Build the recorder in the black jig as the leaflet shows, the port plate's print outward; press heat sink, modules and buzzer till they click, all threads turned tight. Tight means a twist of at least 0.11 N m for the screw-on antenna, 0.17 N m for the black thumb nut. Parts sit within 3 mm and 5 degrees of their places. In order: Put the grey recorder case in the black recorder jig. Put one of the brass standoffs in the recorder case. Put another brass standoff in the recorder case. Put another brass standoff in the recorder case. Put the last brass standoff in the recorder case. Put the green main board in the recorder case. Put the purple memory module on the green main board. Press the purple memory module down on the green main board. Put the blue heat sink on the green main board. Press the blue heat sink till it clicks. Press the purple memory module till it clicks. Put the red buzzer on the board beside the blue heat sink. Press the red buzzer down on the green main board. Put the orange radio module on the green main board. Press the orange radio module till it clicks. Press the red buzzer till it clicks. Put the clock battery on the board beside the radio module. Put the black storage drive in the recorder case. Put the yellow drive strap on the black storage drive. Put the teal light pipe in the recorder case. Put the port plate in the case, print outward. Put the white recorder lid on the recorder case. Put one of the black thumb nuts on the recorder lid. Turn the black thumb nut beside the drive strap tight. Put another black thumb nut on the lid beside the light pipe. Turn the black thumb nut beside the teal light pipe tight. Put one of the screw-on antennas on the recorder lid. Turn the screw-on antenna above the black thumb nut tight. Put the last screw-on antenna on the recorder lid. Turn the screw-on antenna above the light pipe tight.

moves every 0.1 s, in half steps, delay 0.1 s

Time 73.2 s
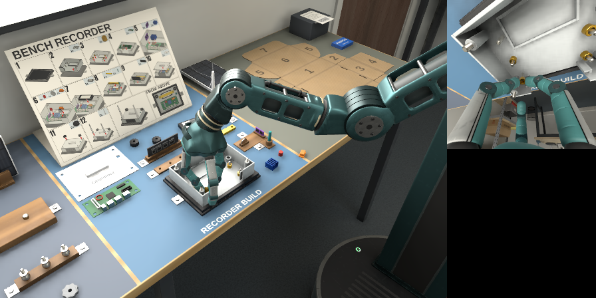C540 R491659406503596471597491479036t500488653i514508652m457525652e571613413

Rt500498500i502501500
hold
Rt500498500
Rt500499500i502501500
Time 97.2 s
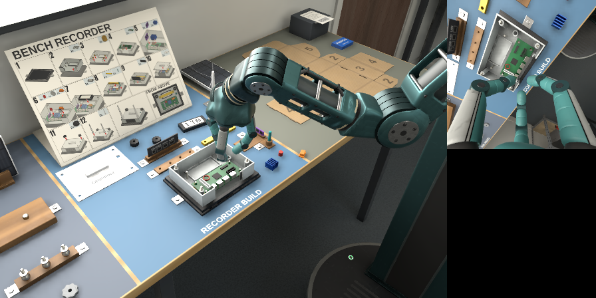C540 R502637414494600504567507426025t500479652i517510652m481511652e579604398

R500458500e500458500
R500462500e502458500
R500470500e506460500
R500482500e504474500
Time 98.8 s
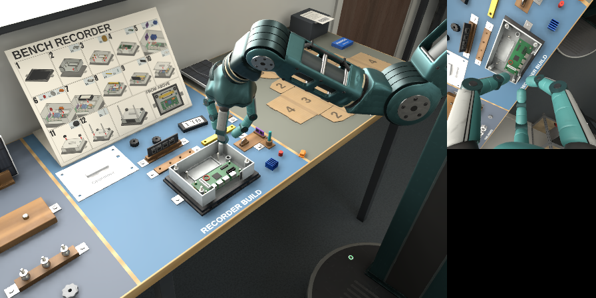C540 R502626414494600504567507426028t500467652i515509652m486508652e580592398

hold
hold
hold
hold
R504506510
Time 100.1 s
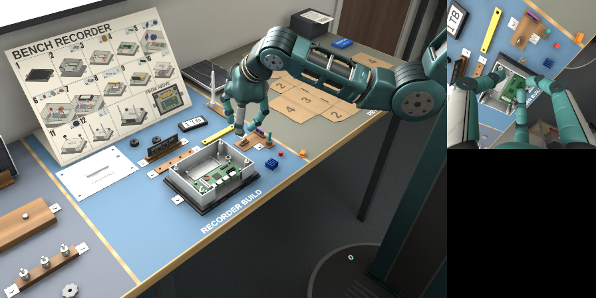C540 R513642440497600502570504428033t500460652i515509652m486508652e589596407

R542560600500498498500
R537554591500496498500
R533546579498496498500
R524532557
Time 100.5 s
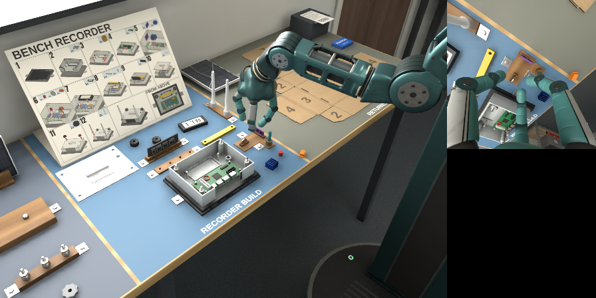C540 R521654460499600501571501430033t500460652i515509652m486508652e592596415

R515522535
R507510516502500500500
hold
hold
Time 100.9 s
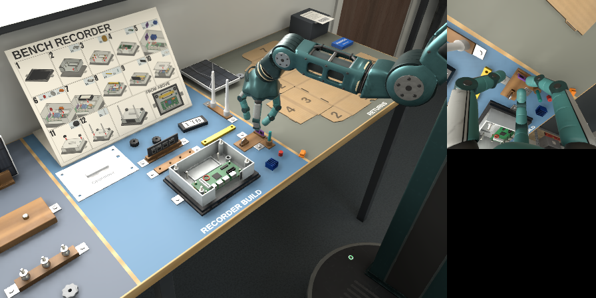C540 R524658467500600500572500430033t500460652i515509652m486508652e593596419

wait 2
R500502500
R500506498
R502512498
R502518498500500498500
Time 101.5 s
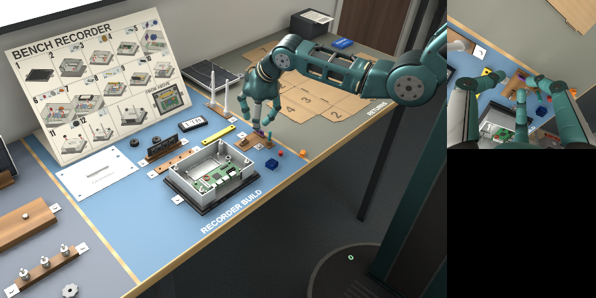C540 R524658467499600500572501430033t500460652i515509652m486508652e593596418

R504520500
R500518500
R502514500
R500510500
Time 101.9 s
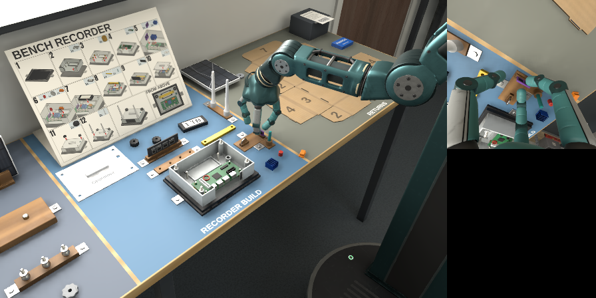C540 R525662466500600500572500430033t500460652i515509652m486508652e592595419

hold
hold
hold
Ri493496500m507496500
hold
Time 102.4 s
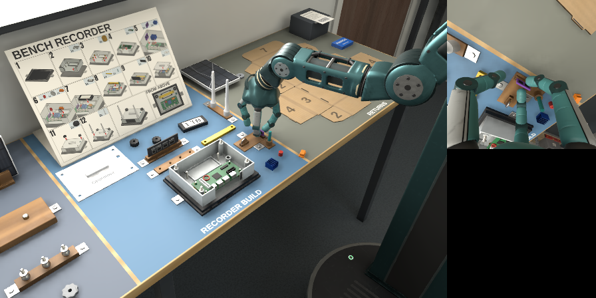C540 R525663466500600500572500430032t500460652i515509652m486508652e592595419

hold
hold
hold
Ri498499499m503499499
Ri497498499
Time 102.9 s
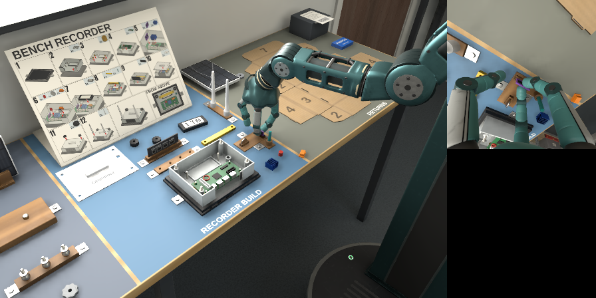C540 R525663466500600500572500430024t500460652i510506653m492505653e592595419

Ri496498499m504498498
Rm504498498
Ri496498498m505497497
hold
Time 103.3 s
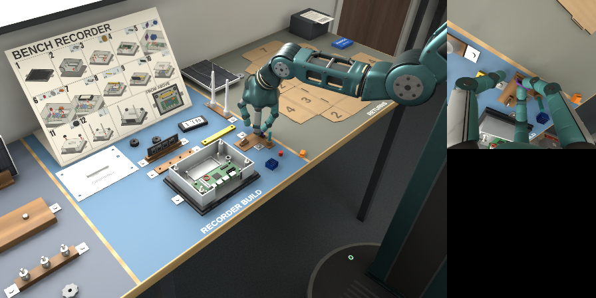C540 R525663466500600500572500430023t500460652i509505653m492504653e592595419

hold
R500498500
R500494500
R500490500
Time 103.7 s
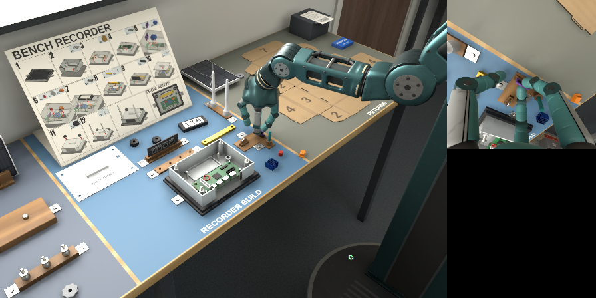C540 R525663466500600500572500430022t500460652i509505653m493504652e592595419

R500490500
R500490500
R500492500
hold
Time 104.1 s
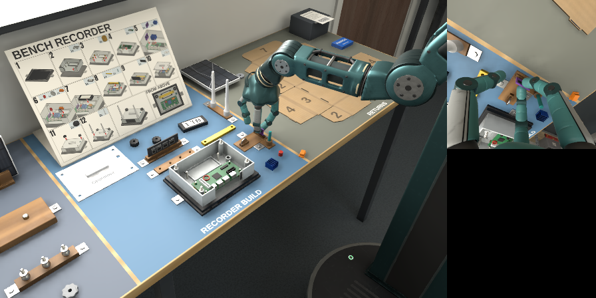C540 R525661466500600500572500430022t500460652i509505653m493504652e592595419

hold
hold
R494494490
R487484478
R474470461
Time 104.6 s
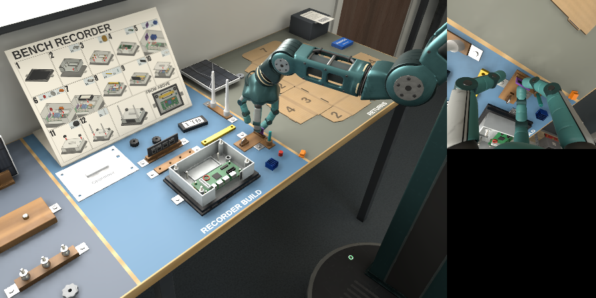C540 R524660466500600500572500430022t500460652i509505653m493504652e592595418

R464460443
R449456426
R441460414
R436470406
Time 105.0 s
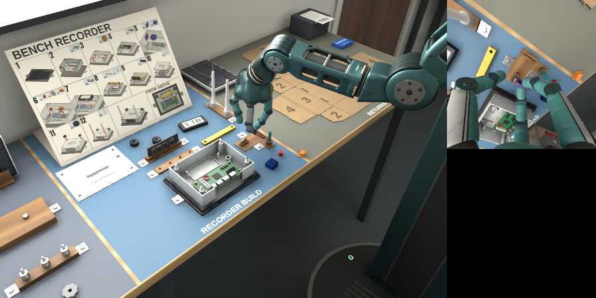C540 R517653455500600501572500430022t500460652i509505653m493504652e590595414

R434484404
R436498404498498498500
R438506408
R443516412
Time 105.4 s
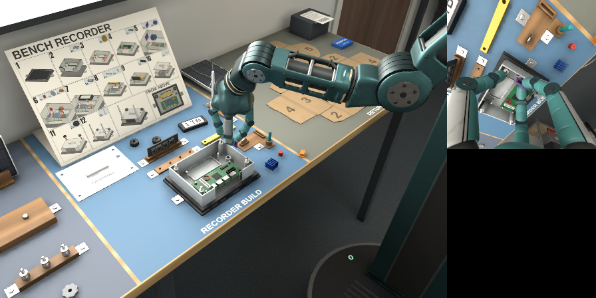C540 R504649436501600500572500430022t500460652i509505653m493504652e581592408

R445522418500500500500
R453524432
R462522443
R475518461
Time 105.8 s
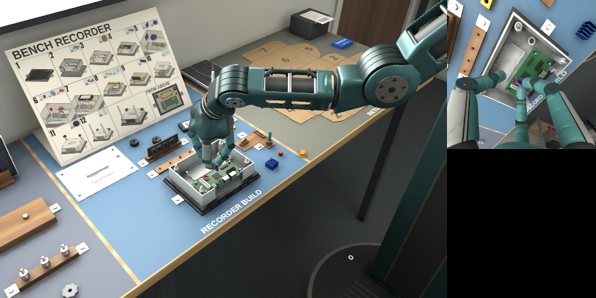C540 R493653419502600500572499431022t500460652i509505653m493504652e570585402

R483512475
R492506488
hold
hold
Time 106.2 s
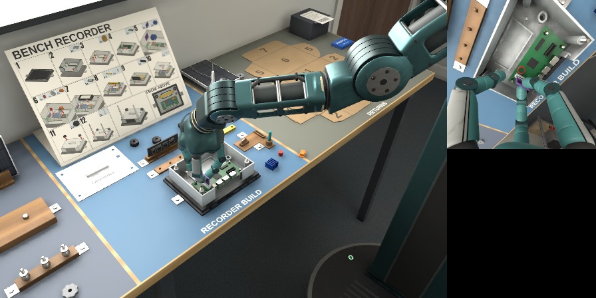C540 R489656413502600500572499431022t500460652i509505653m493504652e564580399

R502500500508500506500
R502502500514500511500
R504504498516500511500
R502502498512500510500
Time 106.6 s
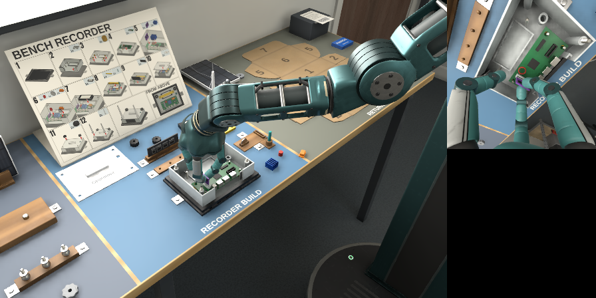C540 R489656413498600505572505431022t500460652i509505653m493504652e567582398

R500504498506500506500
R500506498
hold
R502502498
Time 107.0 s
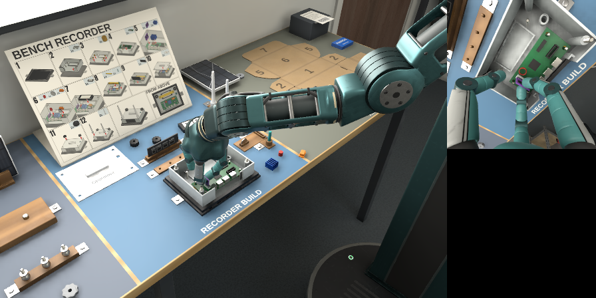C540 R489657413493599511572512431022t500460652i509505653m493504652e569584397

R504500498
hold
R500502500494500496500
R496502502490500490500
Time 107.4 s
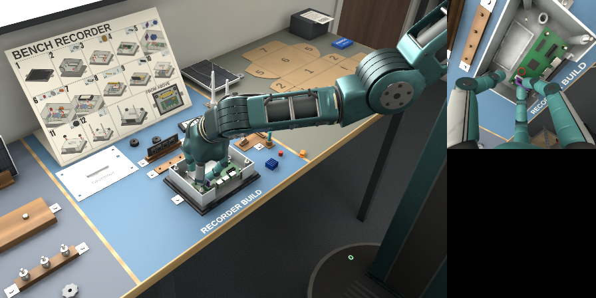C540 R489657413493599511572512431022t500460652i509505653m493504652e570585397

R494504504488500488500
R496504504490500488500
R498504504
R500502502498500498500
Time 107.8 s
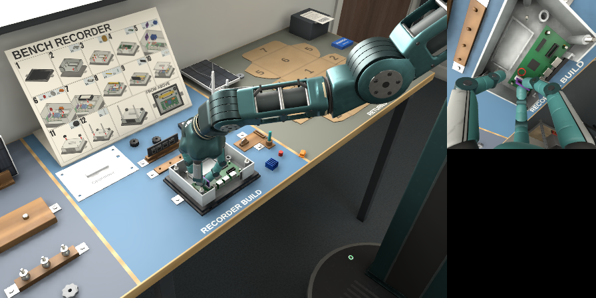C540 R489658413500600503572502431022t500460652i509505653m493504652e564580399

hold
hold
Ri506503500m492505500
Ri509505500m490506499
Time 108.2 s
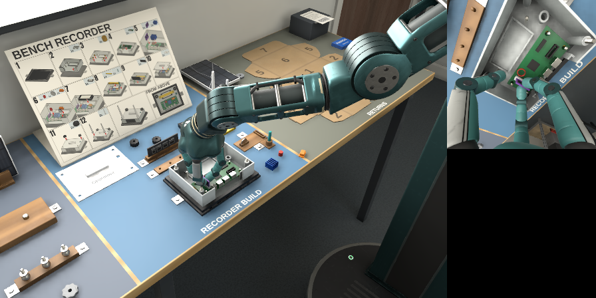C540 R489659413501600502572501431022t500460652i509505653m493504652e563579399

Ri510506500m490506499
Ri503501500m495503500
Ri497499500m497502503
Rm502499503
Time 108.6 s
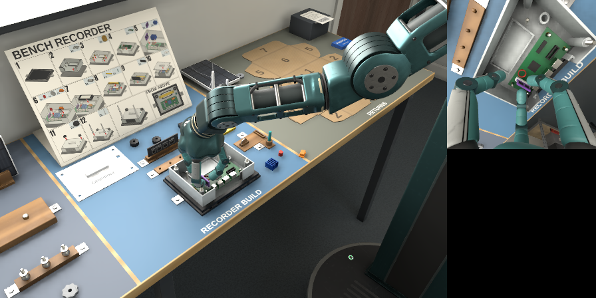C540 R489659414501600502572501431034t500460652i518510653m486508650e563579399

Ri497498500m507496501
Ri498499500m509495500
Rm505497500
Rm499501500
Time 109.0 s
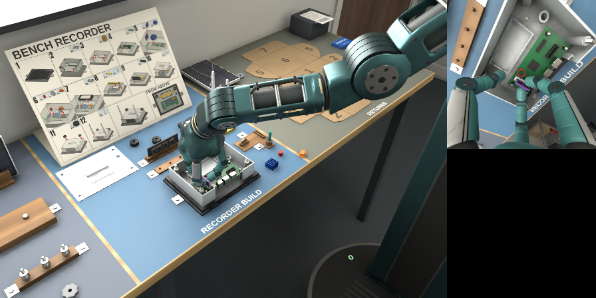C540 R489659413501600502572500431028t500460652i513508653m490505653e563579399

Rm496502499
hold
Ri501500500
hold
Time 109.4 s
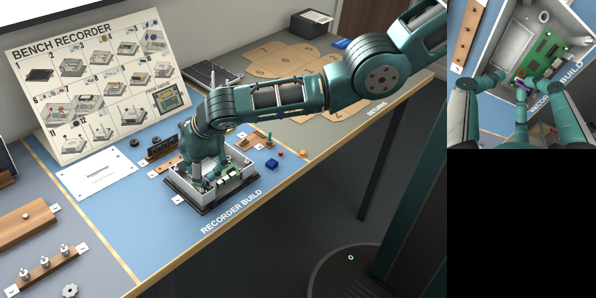C540 R489659413501600502572501431028t500460652i513507653m489506652e563579399

hold
hold
R500496500
R500492500
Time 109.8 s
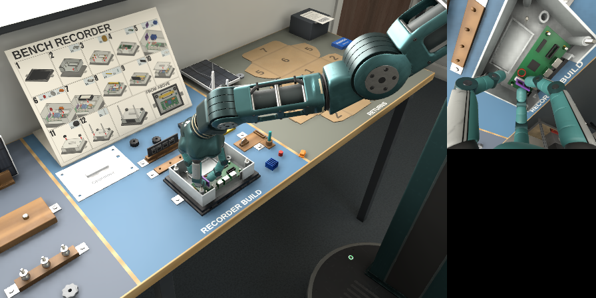C540 R489659413501600502572501431029t500460652i513508653m488507652e563579399

R500484500
R500478500
R500472498
R502472498498500500500
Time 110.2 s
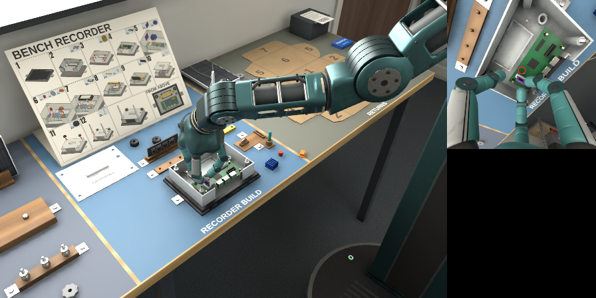C540 R489655413501600502572501431029t500460652i514508653m488507652e564580399

R504476498498498500500
R504484498498498500500
R504492498498496502500
R504500498
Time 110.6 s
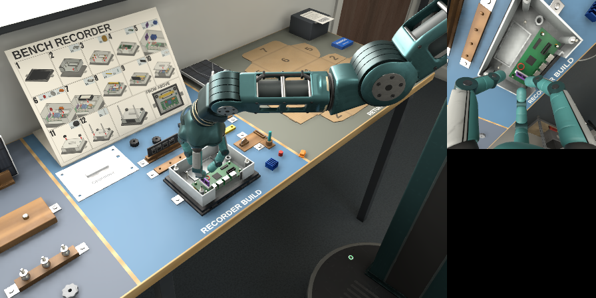C540 R489651413501600501573500432029t500460652i514508653m488507652e567582399

hold
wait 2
Rt500507503i500500502m499500502
Rt500531503i500500505m497502506
Rt500552496i506503508m499501507
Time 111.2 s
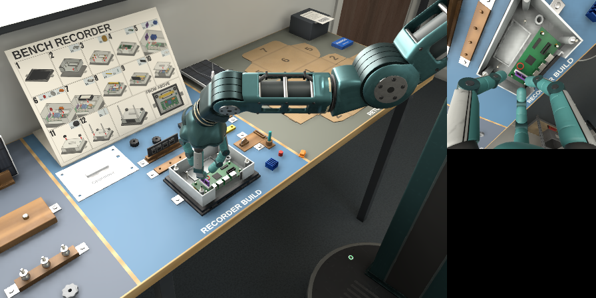C540 R490651413500600501574500432028t500464654i514508654m487507654e568583399

Rt500563480i501501506m498501506
Rt500541483m496502504
Ri498499501m501500501
Rt500506496i497498500m504498500
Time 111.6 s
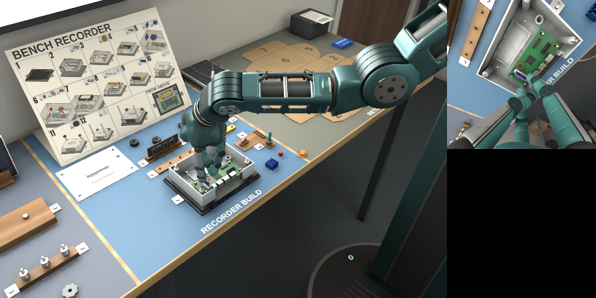C540 R490651413500600501574500432029t500529640i517510662m482510662e568583399

Rt500499500i496498496m506497496
Rt500487508i494497484m506497484
Rt500475513i499500466m500500466
Rt500477510i504502459m495503459
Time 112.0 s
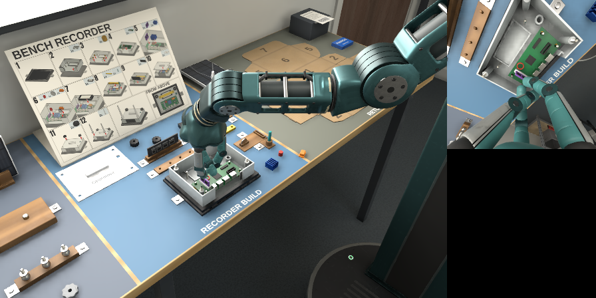C540 R490651413500600501574500432011t500523644i508505651m493504650e568583399

Rt500482508i508504471m492505471
Rt500484509i504502481m496502481
Rt500490504i504502496m496502496
Rt500494502i502501496m498501497
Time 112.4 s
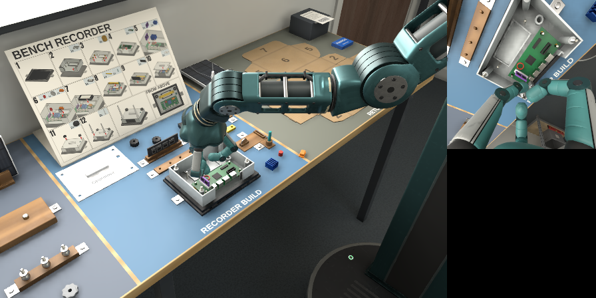C540 R490651413500600501574500432011t500505651i516509615m484509615e568583399

hold
Rm500500497
hold
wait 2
R502502498504500506500
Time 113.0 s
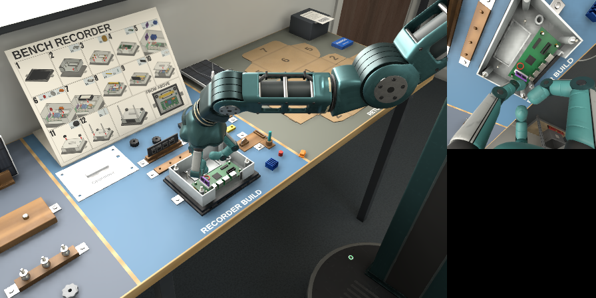C540 R490651413500600501574500432010t500500653i517510612m483510612e568583399

R504502498510500512500
R508506496519500521500
R508506494527500529500
R510512492533500537500
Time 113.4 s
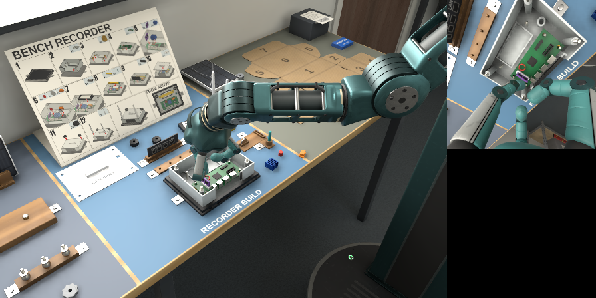C540 R490652413489599510573514433010t500500653i517510612m483510612e573587397

R508512492535500539500
R508516492529498533500
R506516494521498523500
R502516498513500514500
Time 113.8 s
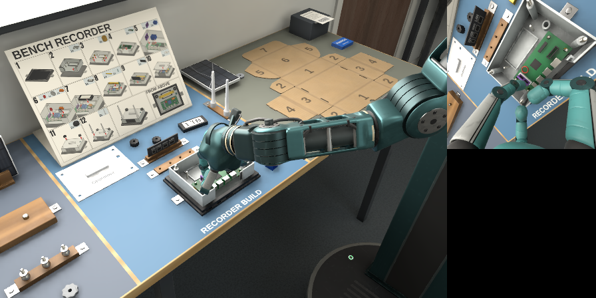C540 R491654411467589530566545440010t500500653i517510612m483510612e585595393

R500514500
R498512502
R500510502
R502512502
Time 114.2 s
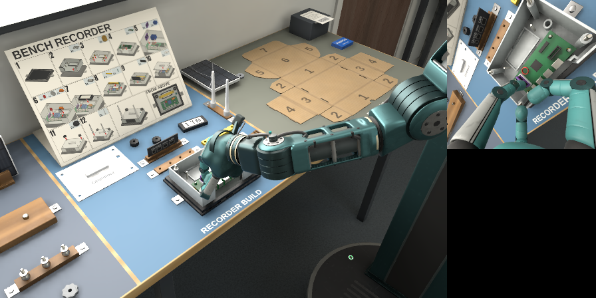C540 R491656411463586534564551442010t500500652i517510612m483510612e586595392

hold
hold
R500512502
hold
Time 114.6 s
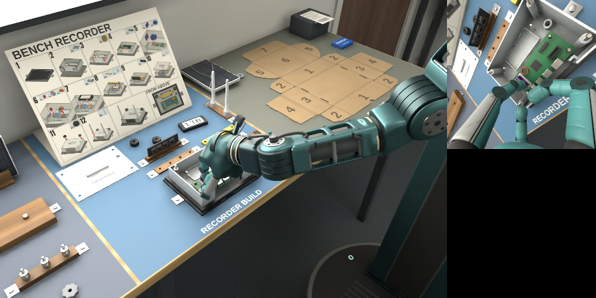C540 R491656411462586534563551442010t500500652i517510612m483510612e586595392

hold
R502514502
R502516502t500499501
R502520502
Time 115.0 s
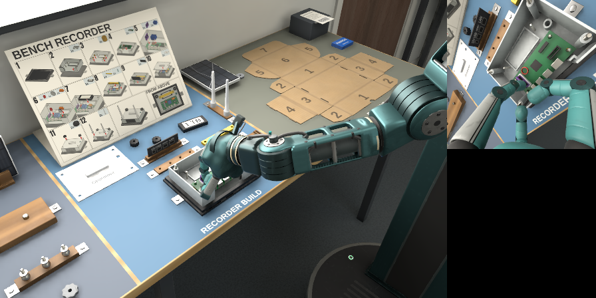C540 R491656411462586534563551442010t500501652i517510612m483510612e585595392

R502524502
R502528504
R502532504
R502534504
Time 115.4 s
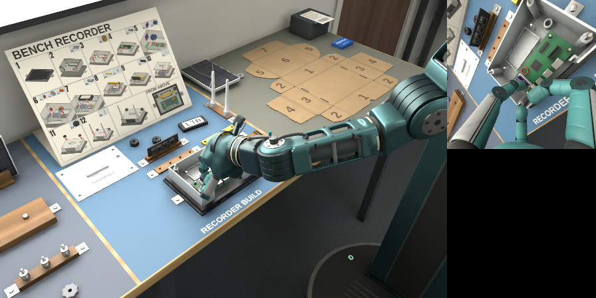C540 R491656412461586535563552442010t500501652i517510612m483510612e585594392

Rt500498502
hold
hold
R504530504
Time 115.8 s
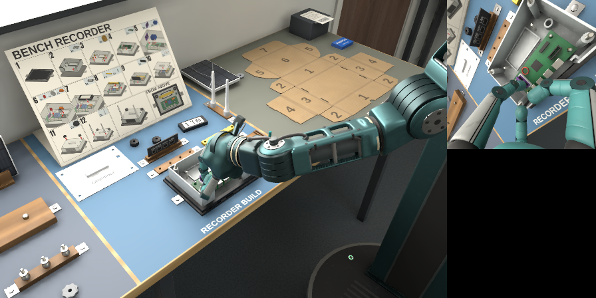C540 R491656412461585535563552442010t500501652i517510612m483510612e584594392

R504524502t500498503
R502514502
R502504502496500494500t500498502
R500494504492500488500
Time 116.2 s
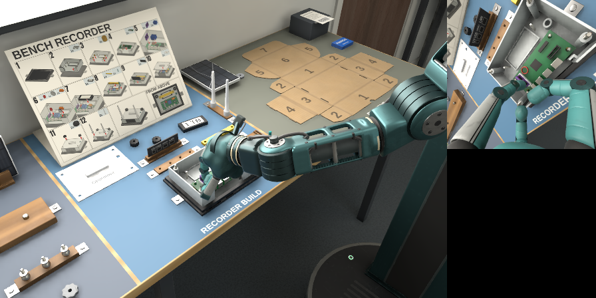C540 R491656411462586534563551442010t500500653i517510612m483510612e585595392

R496482506485500483500t500498501
R492476508475500473500t500499500
R492478508467500465500t500501499
R492484508465500461500t500502498
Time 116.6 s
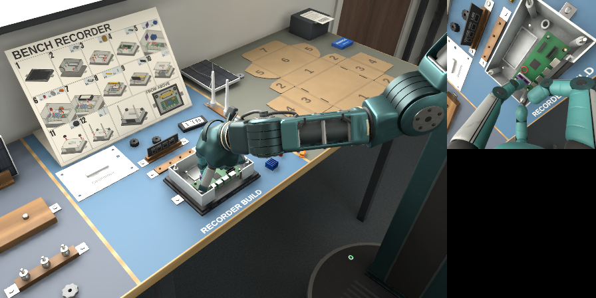C540 R491653412475594522569533436011t500498654i517510612m483510612e583594394

R492490506467500463500
R492494504475500471500
R496496502483500481500
hold
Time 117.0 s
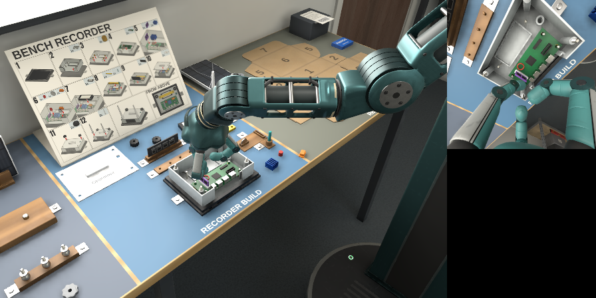C540 R490651413498600502574503432010t500500652i517510612m483510612e571585398

hold
R502500500500500500500
hold
hold
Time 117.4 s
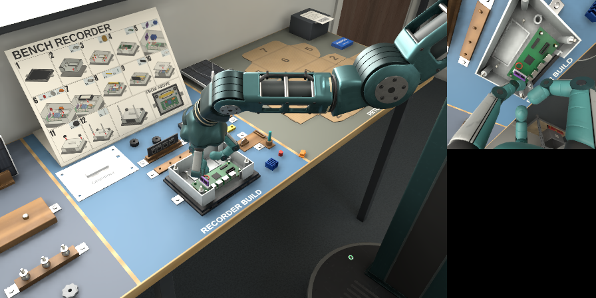C540 R490651413500600500574500432010t500500652i517510612m483510612e568584399

R500502500504500506500
R502502498510500512500
R506506494519500521500
R506506492527500531500
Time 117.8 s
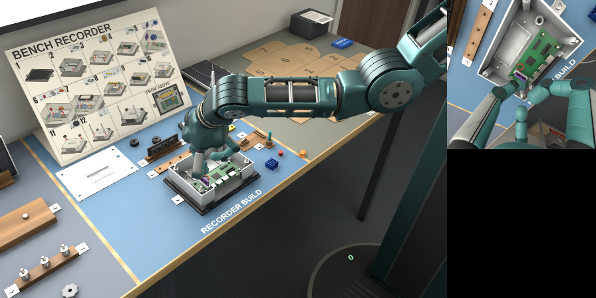C540 R490651413495600505574507433010t500500652i517510612m483510612e571585399

R510512492533500537500
R508512492535500539500
R506516492529500531500
R504516494521500523500
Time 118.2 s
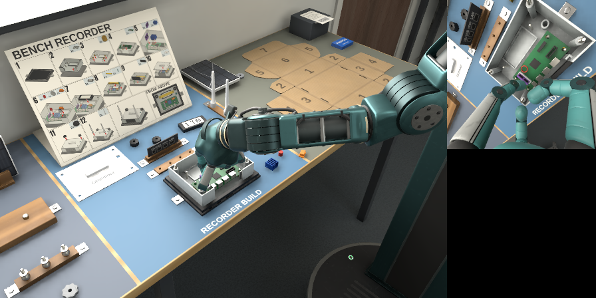C540 R491653412471592527568540438010t500500652i517510612m483510612e583593394

R500516498513500514500
R502516500
R500512502
R500510502
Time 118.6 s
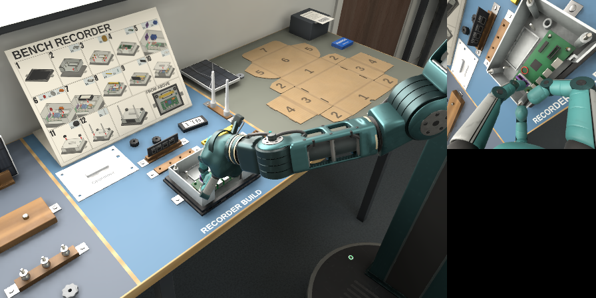C540 R491656411463587534564550441010t500500652i517510612m483510612e585595392

R502512502500500500500
Rt500499501
hold
Rt500498502
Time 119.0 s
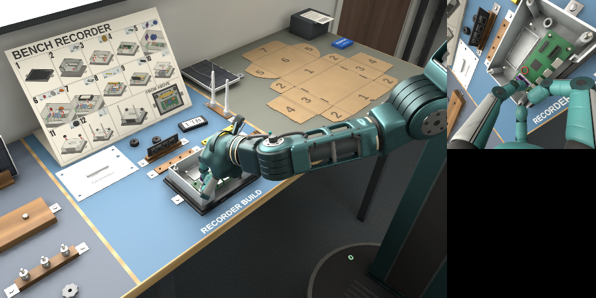C540 R491656411462586534563551442010t500501652i517510612m483510612e585595392

hold
hold
R502514502
R500516504t500497502
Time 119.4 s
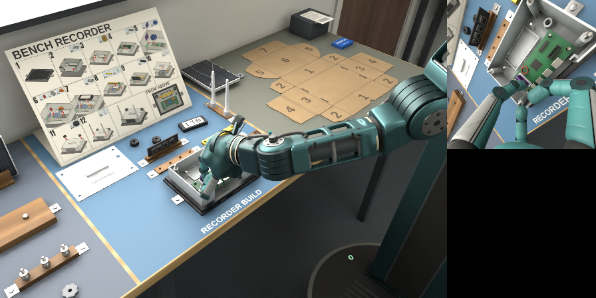C540 R491656411462586534563551442010t500501652i517510612m483510612e585595392

R500520504
R502526504
R504530504
R504536506
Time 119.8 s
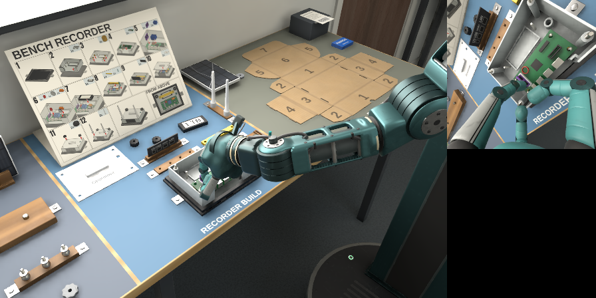C540 R491656411462586534563551442010t500501652i517510612m483510612e585594392

R502538506t500496502
Rt500496503
R502538506
hold
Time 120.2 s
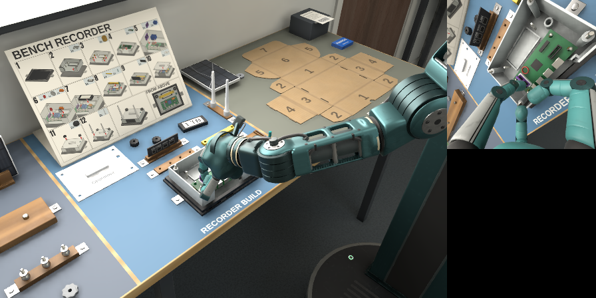C540 R491656411461585535563552442010t500501651i517510612m483510612e584594392

hold
R504538506
hold
R504534506
R504528506
R502518504t500496504
